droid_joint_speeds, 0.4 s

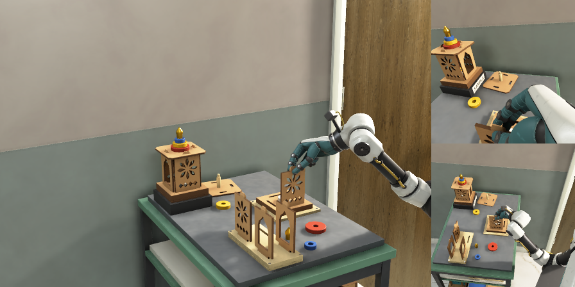R joints 16 2 122 -22 -84 76, 520 -302 158, 65 20 -73, 34 -94 4, 1, tips 16 40 124, 23 55 126, 7 55 125, -10 38 59, -21 39 53. Torso joints 323. Base. Camera 919 1224 748, -10 -95 -31, -99 12 -2

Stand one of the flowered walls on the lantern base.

[0.02, 0.00, 0.01, 0.00, -0.03, -0.01, 1.00, 0.000, 0.000, 0.000, 0.000, 0.000, 0.000, 0.000, 0.000, 0.000, 0.000, 0.000, 0.000, 0.000, 0.000, 0.000, 0.000, 0.000, 0.000, 0.000]
